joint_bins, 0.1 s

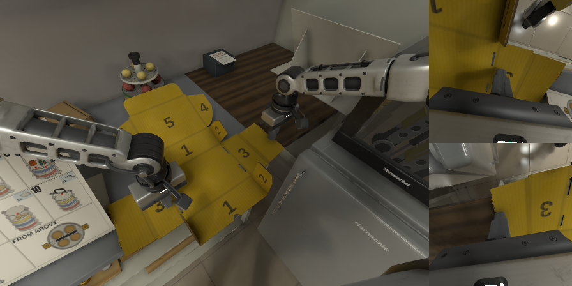R joints 85 42 -113 75 93 -63 7, 510 -280 35, 0 0 -100, -44 90 0, 0. L joints 89 23 -121 112 -104 62 -61, 336 72 35, 0 0 -100, -44 90 1, 0. Torso joints 468. Base. Head -10 50. Camera 116 -13 517, 63 -11 -77, -17 -98 0

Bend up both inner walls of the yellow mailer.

128 129 130 125 132 127 124 1 129 134 126 134 123 126 130 1 128 128 128 128 128 128
